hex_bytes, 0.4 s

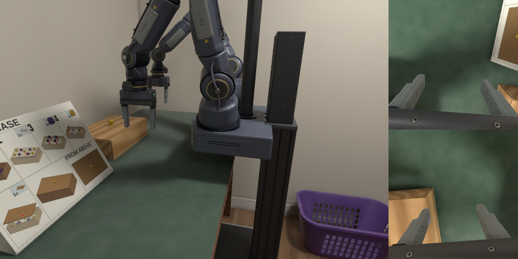R -180 271 1283, -1 100 0, 97 1 -24, 70. L -183 262 829, 0 100 0, -97 0 23, 85. Base. Camera 464, 1 32 95, 100 -2 0

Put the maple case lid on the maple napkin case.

9529518078008008005D085975D8038008008003A2800800800
